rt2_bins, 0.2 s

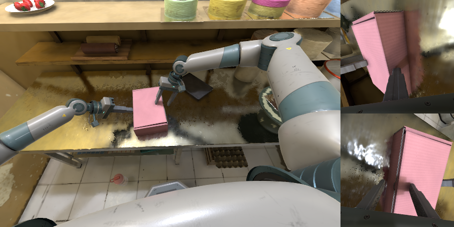R 613 -67 86, 0 38 -93, 1 93 38, 68. L 611 128 67, 25 -74 -62, 1 64 -76, 0. Base. Head -12 54. Camera 127 -14 659, 57 -12 -81, -20 -98 0

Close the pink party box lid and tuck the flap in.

0 128 128 125 128 128 128 119 128 128 128 128 128 128 254 128 128 128 128 128
